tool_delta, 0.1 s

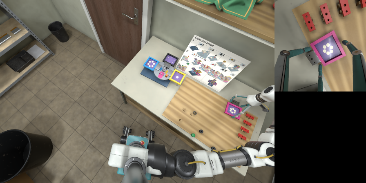R 771 928 232, 1 100 0, -100 1 -2, 114, tips 0 -47 200, 83 48 200, -40 24 199. Base. Camera 959, -1 93 36, 100 1 0

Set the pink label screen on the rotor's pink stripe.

R500500507500500500501t500500500i500500500m500500500 B500500500
